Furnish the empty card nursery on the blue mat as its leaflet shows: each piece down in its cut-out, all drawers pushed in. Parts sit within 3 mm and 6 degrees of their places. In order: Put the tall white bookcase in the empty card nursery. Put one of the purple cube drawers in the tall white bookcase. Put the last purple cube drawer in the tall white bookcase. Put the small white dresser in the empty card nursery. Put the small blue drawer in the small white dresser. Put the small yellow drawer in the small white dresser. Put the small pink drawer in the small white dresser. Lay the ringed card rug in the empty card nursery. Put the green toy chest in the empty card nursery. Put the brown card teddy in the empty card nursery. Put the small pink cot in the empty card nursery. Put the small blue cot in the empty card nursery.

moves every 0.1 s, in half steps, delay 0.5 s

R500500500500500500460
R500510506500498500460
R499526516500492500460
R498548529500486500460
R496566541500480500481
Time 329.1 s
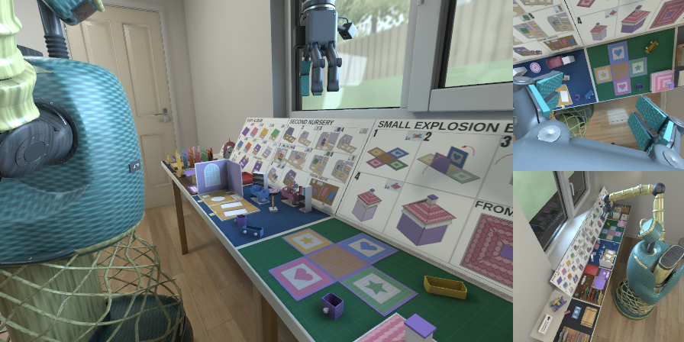C514 R534490383500600500498500400112e439401315

R496578547500478500500e545522518
R497584552500476500500e551528518
R497586552502474501500e552528522
R497586552503474499500e550528526
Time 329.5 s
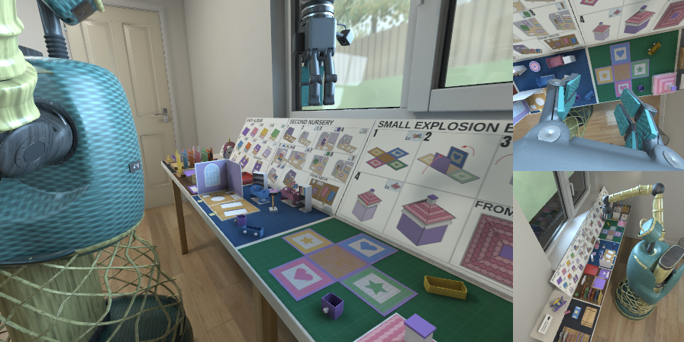C514 R534495386500600500504500400056e442402317

R494586553501476498500e551530530
R496586554500476500500e552534533
R497586552502474501500e553536535
R498584550503474499500e552536535
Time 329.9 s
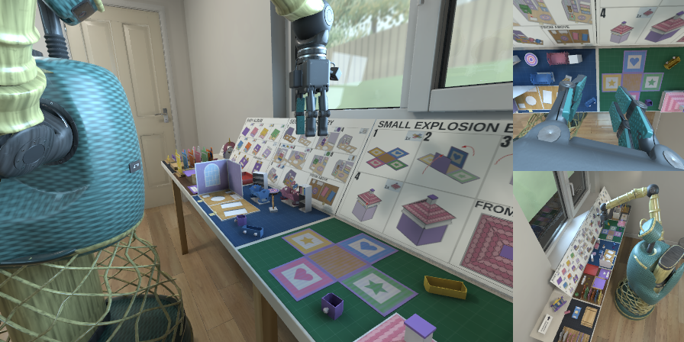C514 R533514397500600500522500402052e452408322

R496568543501480498500e542530531
R496546530500486500500
R499526516500492500500
R499514508503496499500
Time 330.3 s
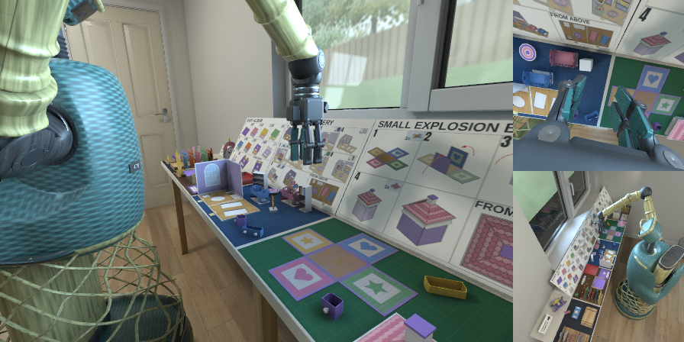C514 R533533408500600500540500408052e464415329

R499506504
R499502502
hold
hold
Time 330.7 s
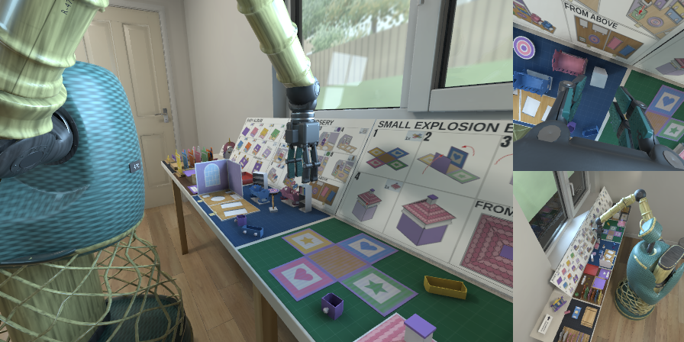C514 R532544415500600500551500414052e471420335

hold
hold
hold
R500510500498496499488
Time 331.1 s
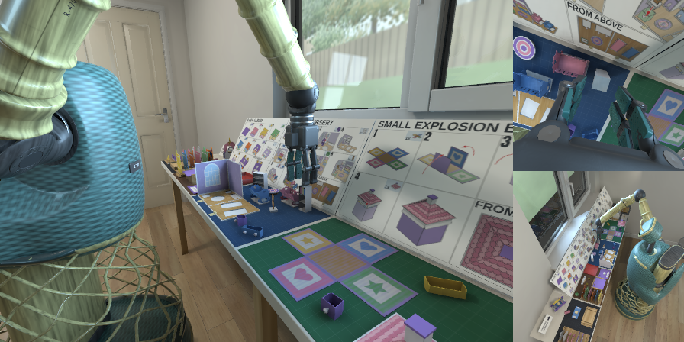C514 R532545416500600501551501414052e472421335

R500520500498494499500
R500522500500496500500
R500518500
R500512500
R500508500
hold
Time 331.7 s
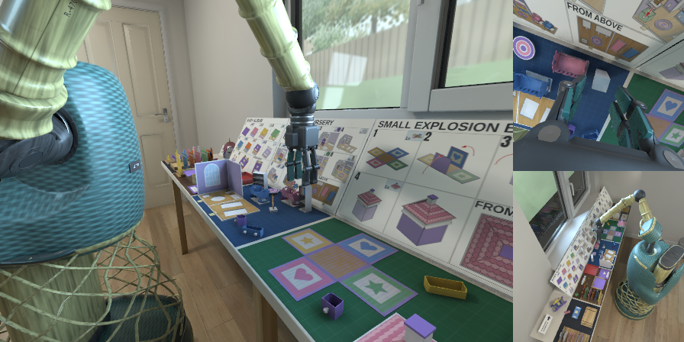C514 R532547416500600500553500415040e473421336

hold
hold
R499500502500500500485
hold
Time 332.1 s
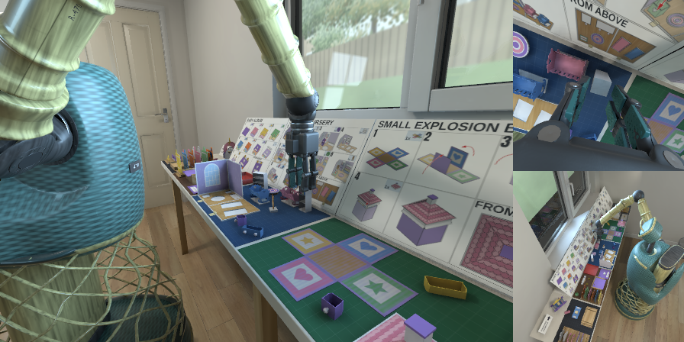C514 R532550416500600501554500416040e474423336

hold
hold
R500494500500500500495
R500484500
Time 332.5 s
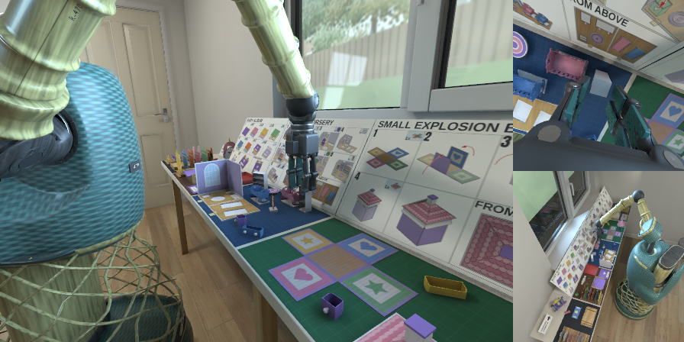C514 R532550416500600501554500416032e474423336

R500476500
R500474500e493496489
R500480500
R500490500
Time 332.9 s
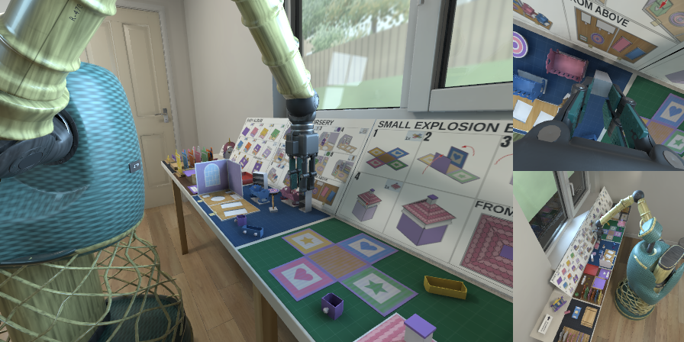C514 R532550416500600501554501416027e474423336

hold
hold
hold
R497480501
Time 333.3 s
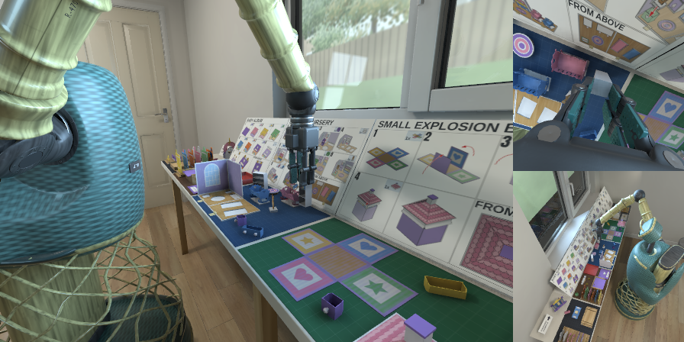C514 R532545416500600501554501416027e472421335

R489460507
R468448519
R447448532501502503500
R431450542e466464507
R420458547501502503500e467464510
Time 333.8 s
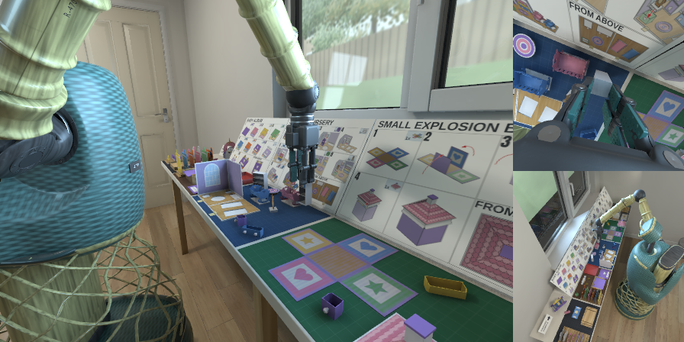C514 R532543416500600501554501416027e471420334

R418462548502504501500e465464515
R418462548
R418462548501502503500
R417460550503502503500
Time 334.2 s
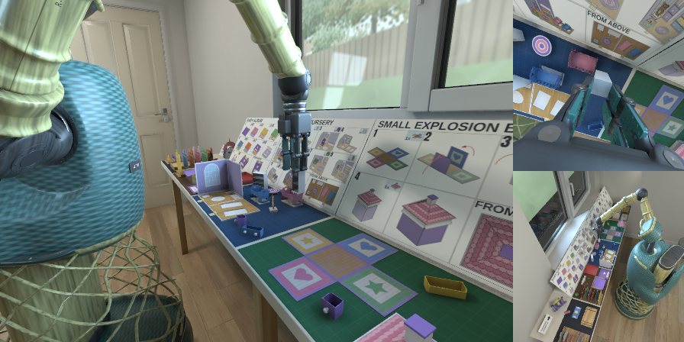C514 R522532422500600501553501415027e464413336

R417462550503504503500e467472516
R417462550e467472516
R420462549503502503500e466472520
R420462549503502503500e464472519
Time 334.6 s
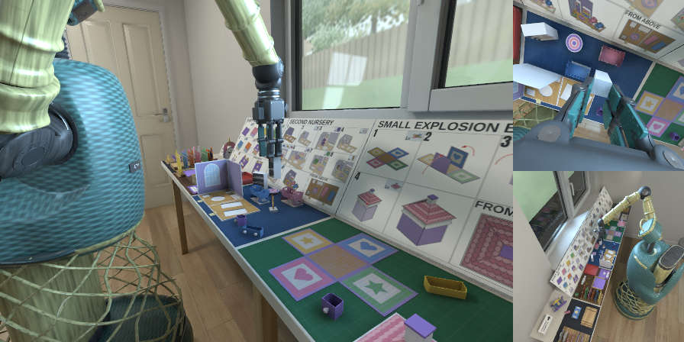C514 R504524432500600502551502414027e455404340

R418462548503504503500e463474521
R418468548e466476524
R425498546501502503500e479482535
R438534540501502503500e495492545
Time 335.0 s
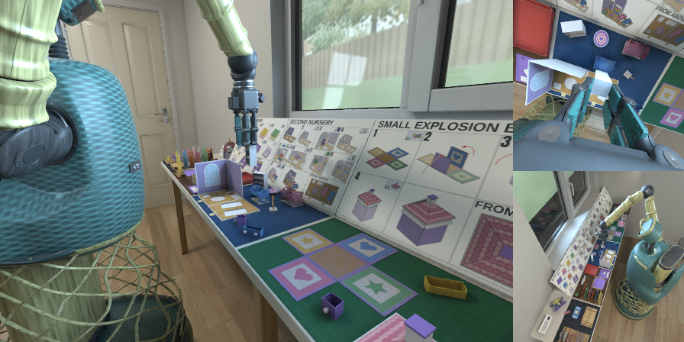C514 R486515443499600504549504413027e447397345

R464570524e515504549
R489592509e530514553
R499604502502500501500e538520555
R503602503e535522563
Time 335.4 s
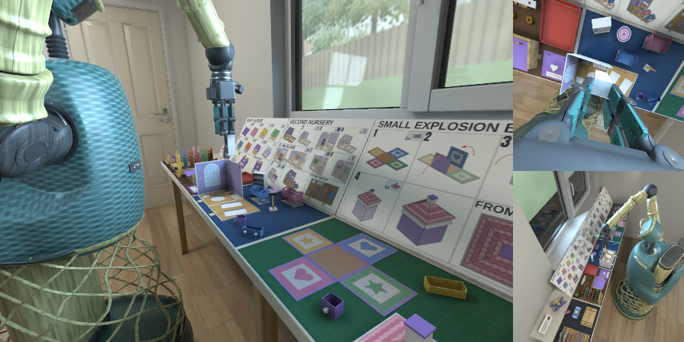C514 R470509452498600505547505412027e439391351

R507596515e536524574
R516584527e539530577
R521558531
R518530527
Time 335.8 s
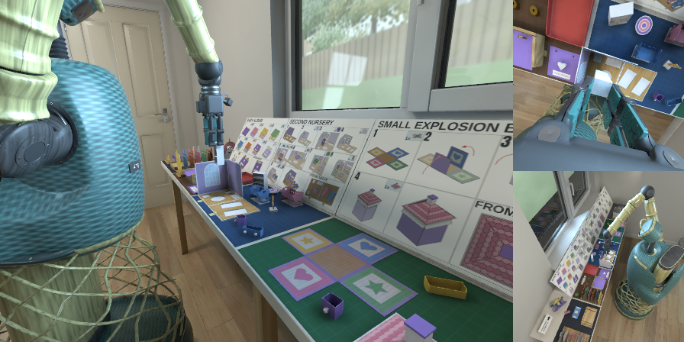C514 R464528456497600506547506412027e444393363

R512510519
R507506511
R504502506
hold
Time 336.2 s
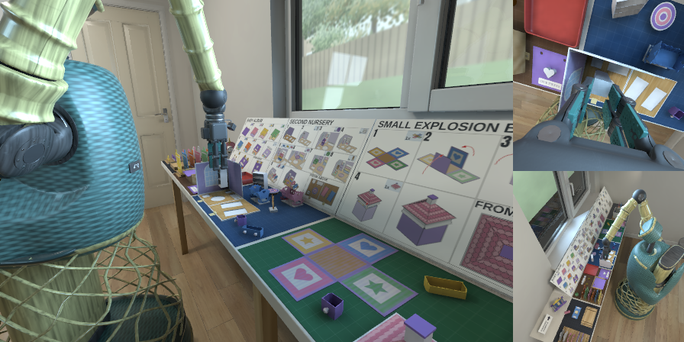C514 R467546461497600505547506412027e452400378

hold
R500500500
hold
hold
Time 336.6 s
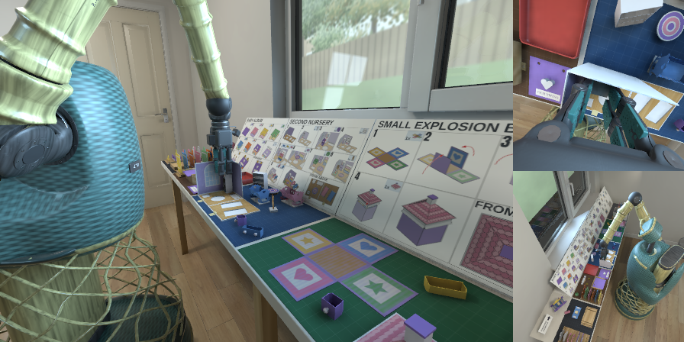C514 R468548464497600506547506412027e454401382

hold
R499500502
R500502506
R499504510
R500506506
R499506502
R500504500
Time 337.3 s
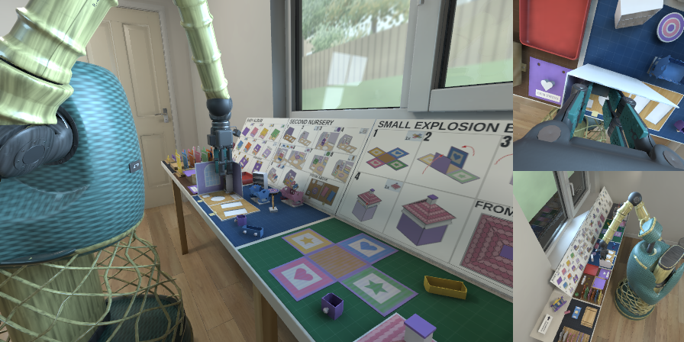C514 R469548464498600506547506412027e454401382

R500504500
R500506500
R498506499
hold
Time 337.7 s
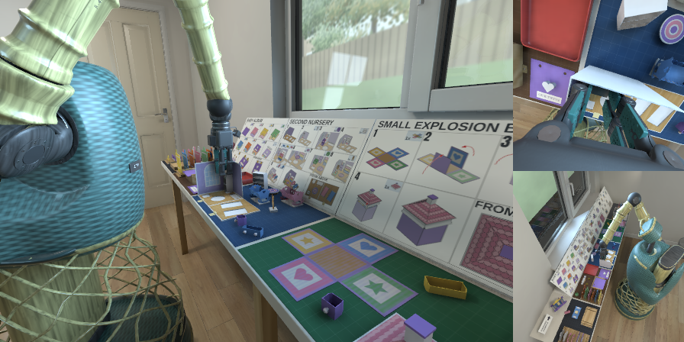C514 R469549465497600506547506412027e454402383

R500500500
hold
hold
hold
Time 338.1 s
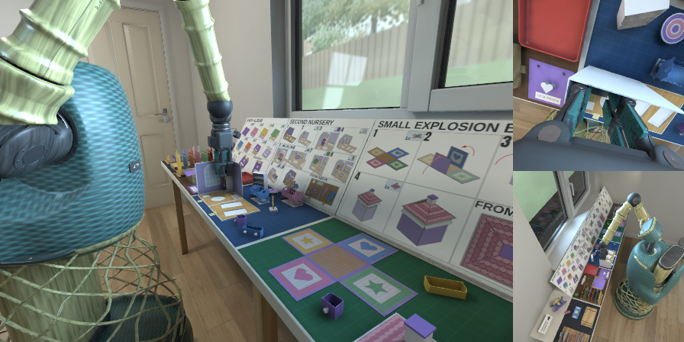C514 R468550465497600506547506412027e454402384

hold
hold
R500500500500500500510
R500500500500500500504
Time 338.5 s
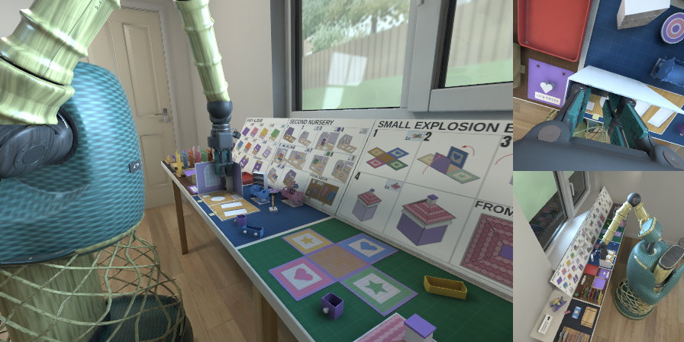C514 R468550465497600506547507412027e454402384

R500498500
R500492500
R498486499
R495482496
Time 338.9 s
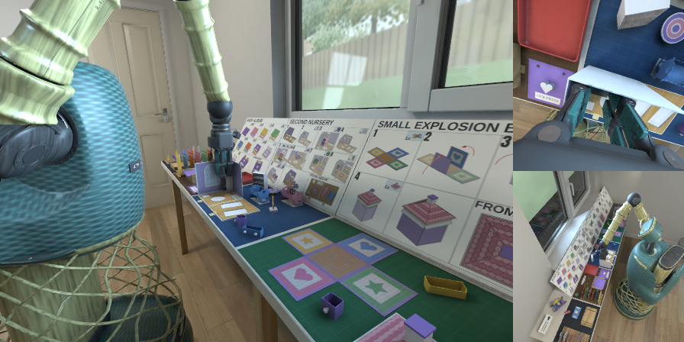C514 R468550465498600506547506412027e454402384

R491480490
R485480482
R483484481
R486490485
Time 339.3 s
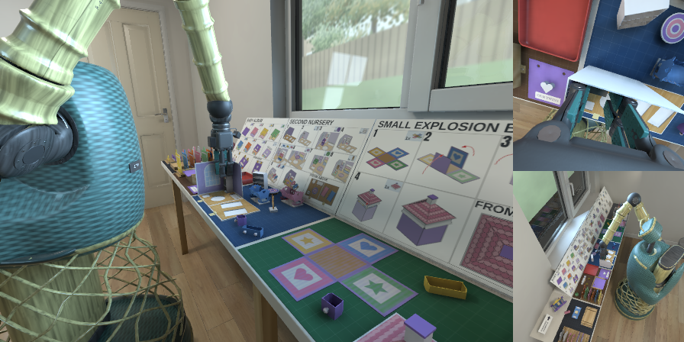C514 R468549465498600506547506412031e454401383

R492494493
hold
hold
R500500500
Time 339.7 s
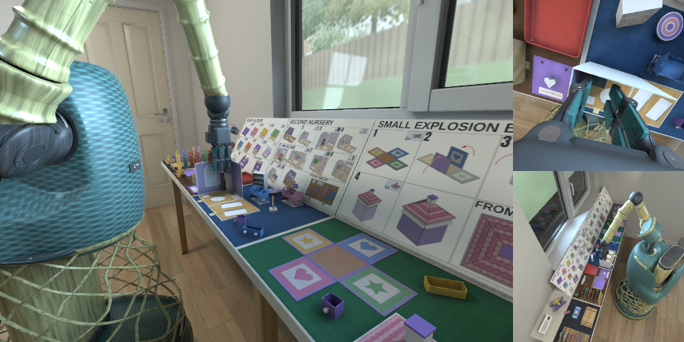C514 R466544462498600506547506412031e450398379

hold
hold
R503504480502504501520
R508508458504508501500
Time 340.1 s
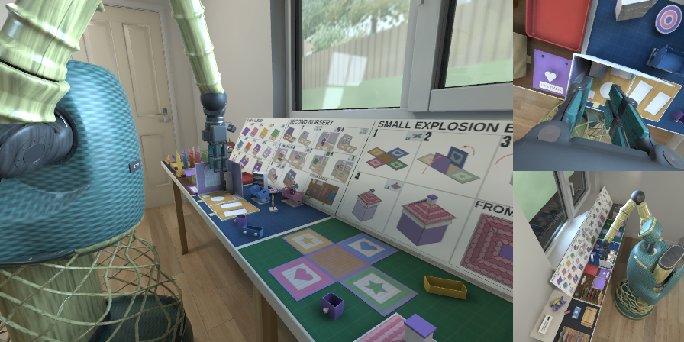C514 R465544461498600506547506412031e450397378

R514514435504510501500e502496452
R517518419504512499500e499496442
R519520409504516499500e497496435
R519520403504518501500e493496434
R519522401504516501500e491498435
R521522403504516499500e491500435
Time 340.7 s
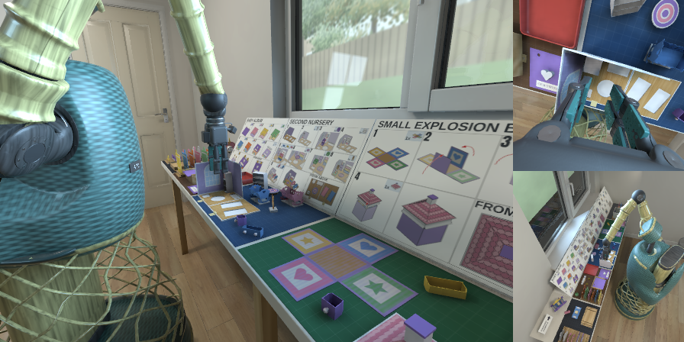C514 R466545453497600508542509410051e450397371

R521520403504516499500
R521520402504516499500
R521522403503518499500
R521520410503516499500
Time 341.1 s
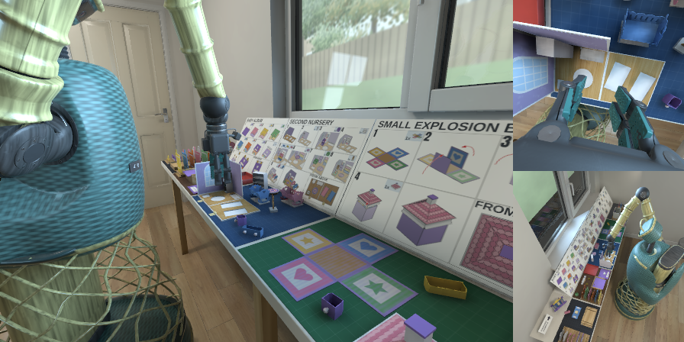C514 R471550432498599512531513406051e449397356

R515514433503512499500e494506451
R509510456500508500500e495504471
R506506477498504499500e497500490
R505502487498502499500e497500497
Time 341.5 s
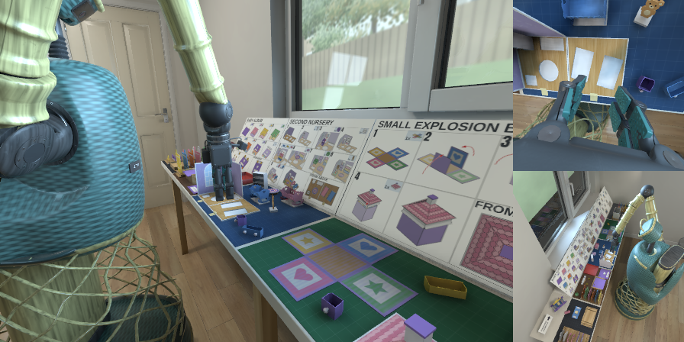C514 R476555410500599517519517403051e447398341

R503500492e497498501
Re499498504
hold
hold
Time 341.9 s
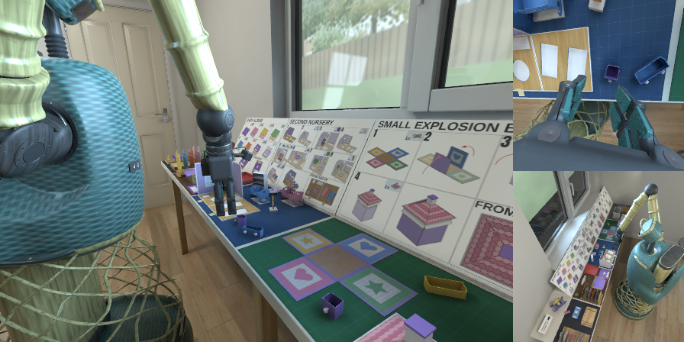C514 R478558399501598519513518403051e446399332

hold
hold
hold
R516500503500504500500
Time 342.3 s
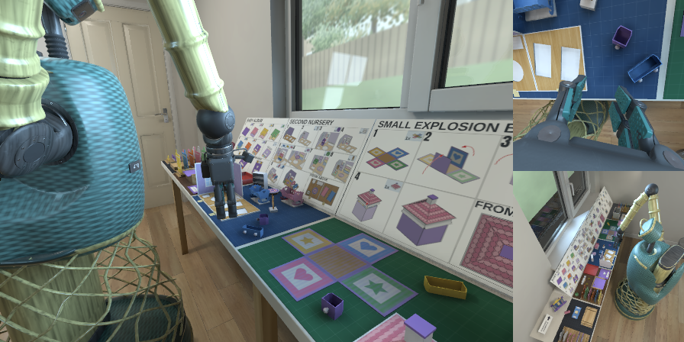C514 R478558398501598518512518402051e446399332

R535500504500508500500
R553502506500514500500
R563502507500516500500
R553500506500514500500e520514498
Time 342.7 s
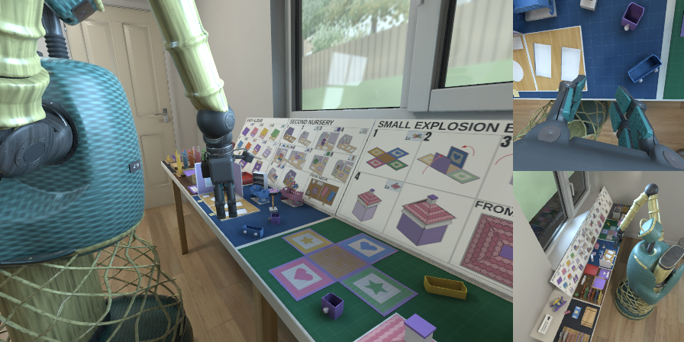C514 R478558398501598518512518402051e446399333

R535500504501510498500
R521500501
R512498502500502500500
R506498502500502500500
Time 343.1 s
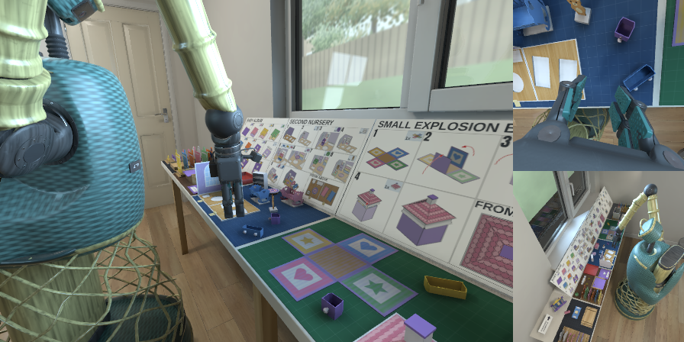C514 R487558399502598518505518402051e450401333

hold
R500500500
hold
hold
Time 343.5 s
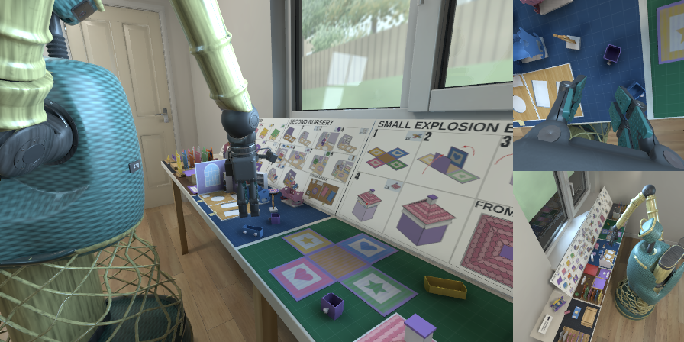C514 R494558400504598518499518402051e452403333

hold
hold
R513500500
R525500500500502500500
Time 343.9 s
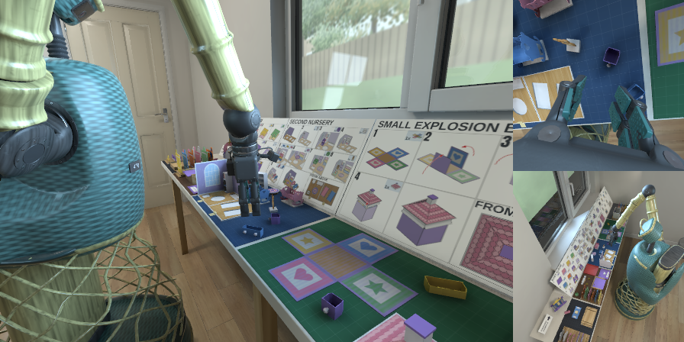C514 R495558400504598518498518402051e452403333

R527500501
R523500501500502500500
R516500501
R511500499
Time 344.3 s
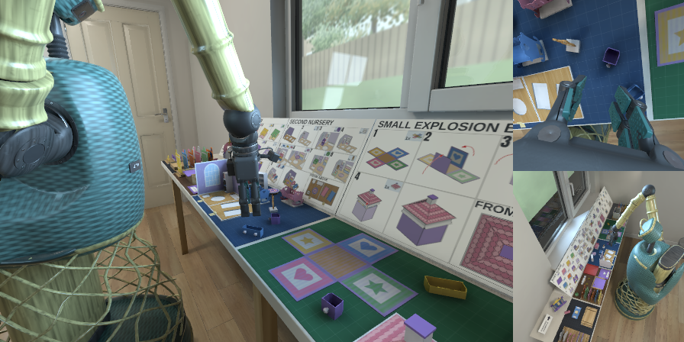C514 R496558400504598518498518402051e452403333

R506500500
hold
hold
hold
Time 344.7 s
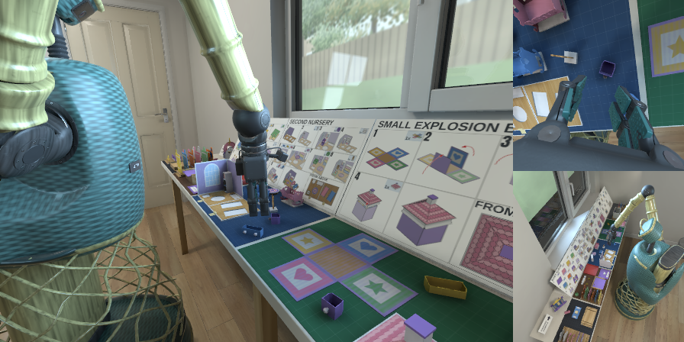C514 R501558400504598518497518402051e454405332

hold
hold
hold
R497508501500502500466
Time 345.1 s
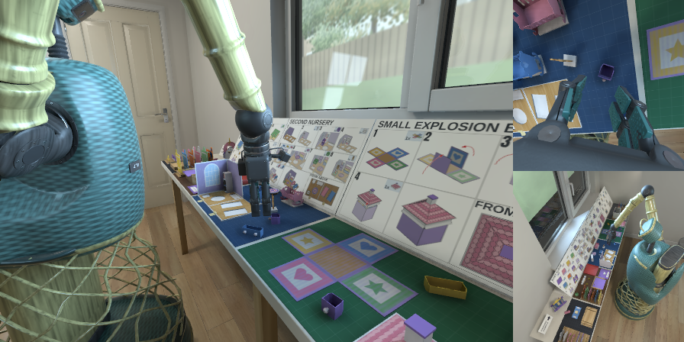C514 R502558400504598518497518402051e455405332

R493518502
R495530502
R497536501
R500530500
R502518501
R502510501
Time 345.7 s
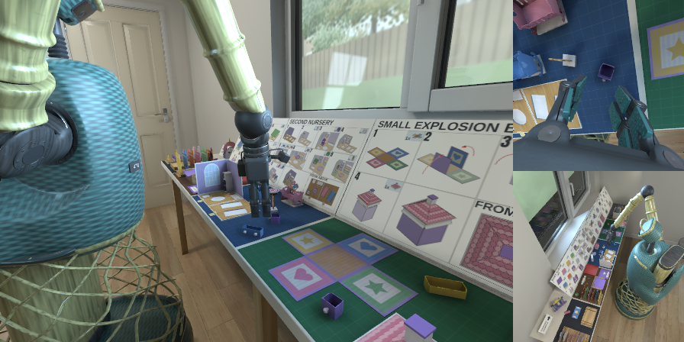C514 R501560400504598518496518402037e456406334

R503506499
hold
hold
hold
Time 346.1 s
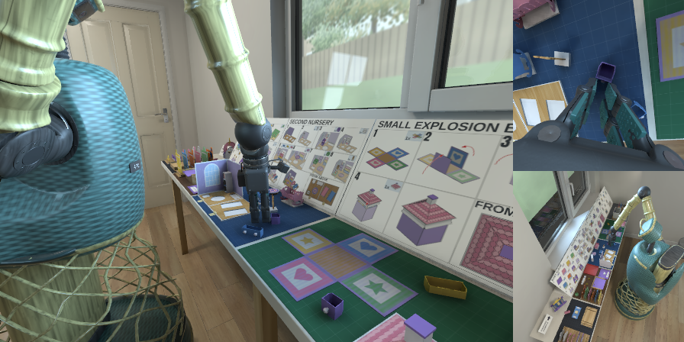C514 R501567400504598518496518402017e460408338

R499500502500500500489
hold
hold
hold
R500494500e496500492
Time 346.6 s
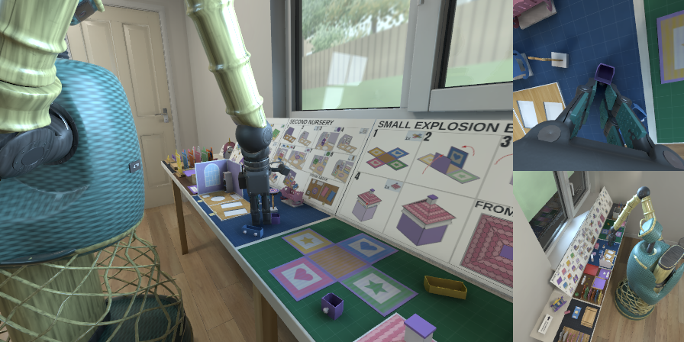C514 R501567400504598518496518402017e460408339

R500486500500500500497e490496486
R500478500e487492483
R500474500e483490481
R500478500e486492487
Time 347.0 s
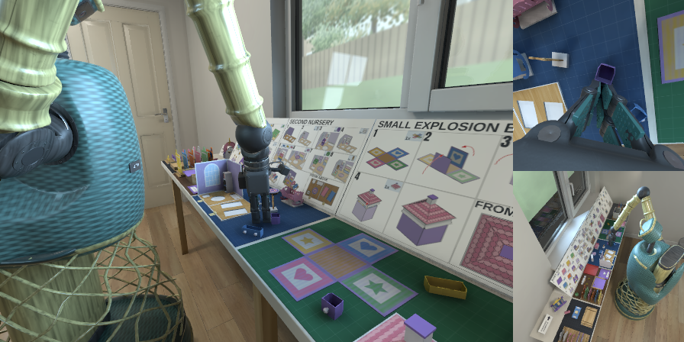C514 R501567400504598518496518402006e460408339

Re492498493
hold
hold
hold
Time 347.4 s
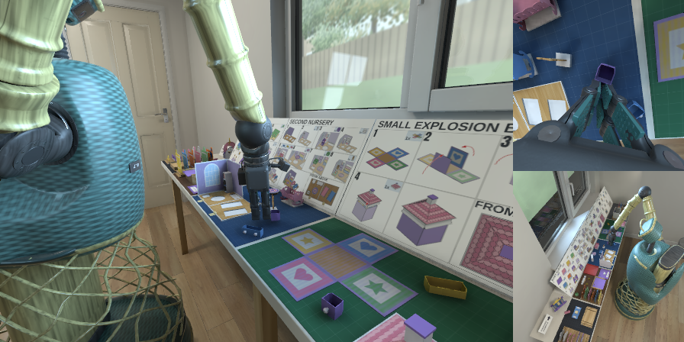C514 R501563400504598518496518402006e458407335

R488498515500496500500
R474498533500492500500
R456500553498486499500
R444500565500482500500
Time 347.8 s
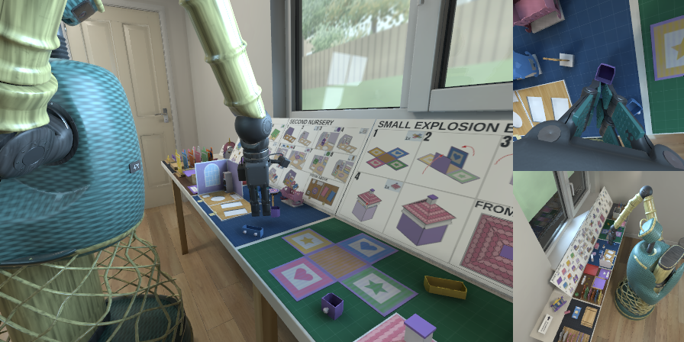C514 R501562400504598518496518402006e457407335

R437498573500480500500e503490554
R434498575500478500500e501490558
R433498576500478500500
R433500578502478501500
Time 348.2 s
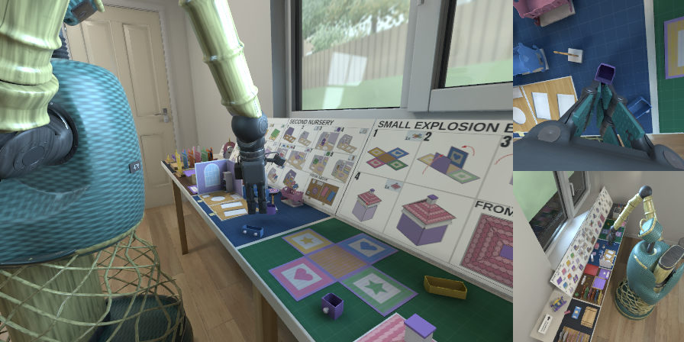C514 R494562408503598518504518402006e457405341

R435500577502478501500
R435500577502478501500
R433498578500478500500
R433500578500478500500
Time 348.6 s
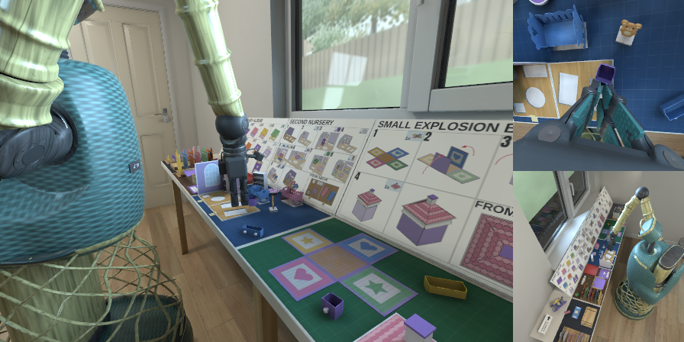C514 R482562423501598518517517403006e456402356

R439504578501478503500e506510557
R450506578501480503500e511516553
R470510562502488501500e510516546
R486512542502494501500e509514535
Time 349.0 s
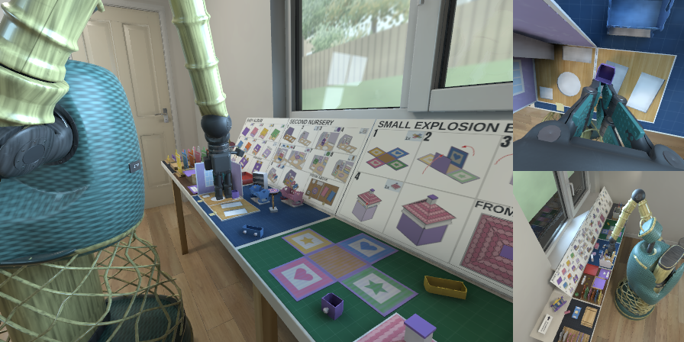C514 R465562442498598517535517408006e454400373

R499512523
R504508512
hold
hold
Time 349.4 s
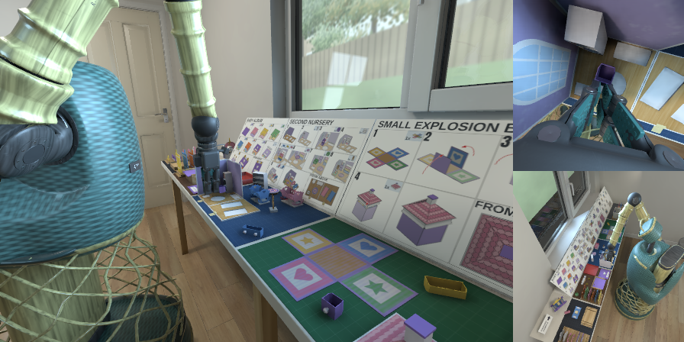C514 R456563456496598517545517412006e453402387

R500500500
hold
hold
hold
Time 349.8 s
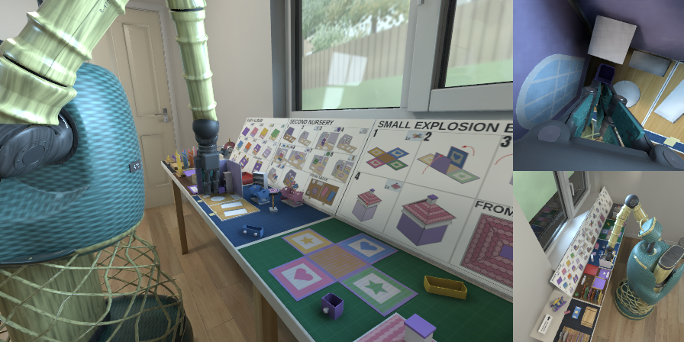C514 R456565459495598517546518413006e455404390

hold
R501502503
R503504503
R502504505502498501500
R505502504
R507500504500500500500
R509500505
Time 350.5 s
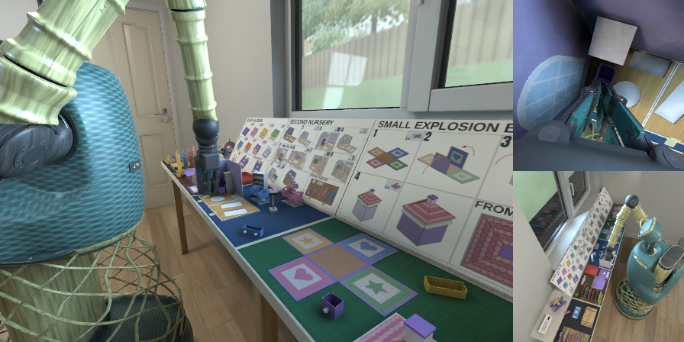C514 R456565460495598518546518413006e455404390

R509500505
R509500503
R509500503
R509500505
